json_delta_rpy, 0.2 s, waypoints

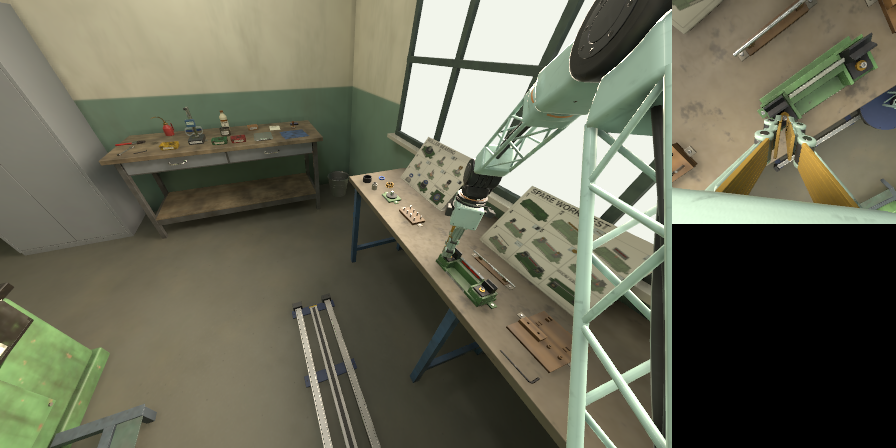R 827 173 77, -1 0 -100, -100 -9 1, 8. Base. Camera 55 252 728, 68 38 -63, 49 -87 0

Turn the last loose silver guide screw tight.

{"arm": {"position": {"x": 1.4, "y": -0.4, "z": 0.0}, "rotation": {"roll": 0.3, "pitch": -0.4, "yaw": -7.0}, "grip": 0.00}, "base": {"forward": -0.3, "left": -0.3, "turn_left": 0.0}}
